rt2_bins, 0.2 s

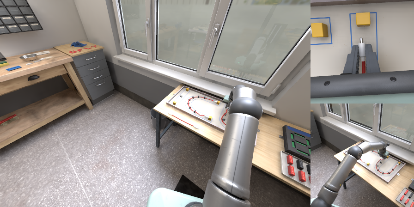R 765 -245 42, 34 -15 -93, -37 -93 1, 11. Base. Camera 13 169 657, 72 17 -67, 23 -97 0

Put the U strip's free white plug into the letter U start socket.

0 135 122 118 129 126 122 255 128 128 128
